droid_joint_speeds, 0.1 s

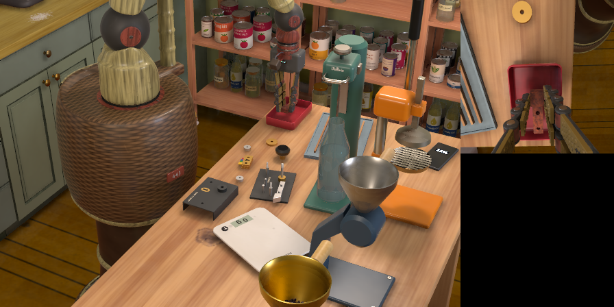R joints -64 11 42 102 0 25 -42, 234 422 52, 1 1 -100, -96 -29 -1, 22. Torso joints 262. Camera 1482 -1096 1116, -59 61 -53, 72 70 -1

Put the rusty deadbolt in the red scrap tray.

[0.00, 0.12, 0.06, -0.07, -0.01, -0.12, 0.01, 0.90, 0.000]
